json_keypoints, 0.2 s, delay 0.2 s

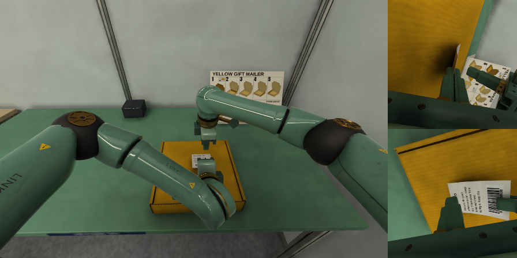R 592 -46 122, 9 0 -100, -99 -4 -9, 0. L 505 -32 109, 85 3 -52, 52 2 86, 0. Base. Head 0 38. Camera 177 0 527, 79 0 -61, 0 -100 0
{"right": {"points": [580.5, -45.8, 241.1, 601.6, -45.9, 122.6, 581.7, -46.8, 120.7]}, "left": {"points": [402.5, -35.8, 171.1, 510.2, -31.8, 117.4, 499.8, -32.2, 100.3]}, "base": [0.0, 0.0, 0.000], "head": [0.000, 0.658]}

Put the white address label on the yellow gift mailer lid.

{"right": {"points": [577.8, -39.3, 233.3, 598.9, -39.5, 114.7, 579.0, -40.4, 112.9]}, "left": {"points": [402.0, -35.8, 168.0, 508.1, -31.7, 111.2, 497.0, -32.1, 94.1]}, "base": [-0.3, 0.0, 0.000]}
